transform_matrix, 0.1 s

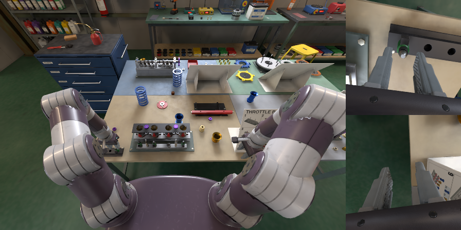R 288 -364 935, 0 1 -100, 99 12 0, 38. L 364 357 844, -1 0 -100, 1 100 0, 35. Base. Head 0 52. Camera 17 0 1604, 61 0 -79, 0 -100 0
right matrix: -0.121 0.993 0.000 0.288 0.993 0.121 0.006 -0.364 0.006 0.000 -1.000 0.935; gripper: 0.038
left matrix: -1.000 0.005 -0.007 0.364 0.005 1.000 0.001 0.357 0.007 0.001 -1.000 0.844; gripper: 0.035
base: 0.000 0.000 0.000
head: -0.001 0.908

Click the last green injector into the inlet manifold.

right matrix: -0.121 0.993 0.000 0.288 0.993 0.121 0.006 -0.364 0.005 0.000 -1.000 0.935
left matrix: -1.000 0.006 -0.003 0.364 0.006 1.000 0.002 0.357 0.003 0.002 -1.000 0.824
head: 0.001 0.908
